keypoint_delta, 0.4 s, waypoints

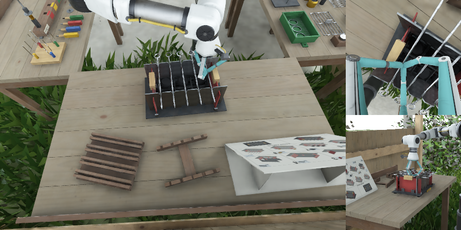R 118 590 482, 9 100 1, -99 9 -9, 0, tips 0 -8 165, 5 3 167, -5 3 167. Base. Camera 697, -4 89 45, 100 4 0

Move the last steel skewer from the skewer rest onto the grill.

R500500500515498500486501498t500494503i508504501m492504501 B500500500
